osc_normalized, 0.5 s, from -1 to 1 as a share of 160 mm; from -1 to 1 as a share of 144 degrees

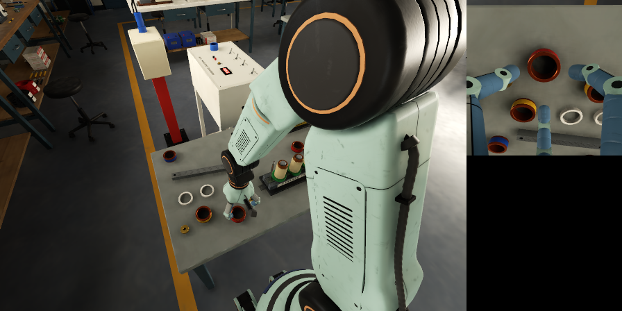R 313 35 85, -1 0 -100, 50 87 0, 69, tips 0 -42 146, 36 21 147, -37 21 147. Base. Camera 42 178 709, 59 -27 -76, -42 -91 0

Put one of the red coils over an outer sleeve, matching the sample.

[0.001, -0.001, -0.357, 0.000, 0.000, 0.000, 0.03, 0.000, 0.000, 0.000, 0.000, 0.000, 0.000, 0.000, 0.000, 0.000, 0.000, 0.000, 0.000]
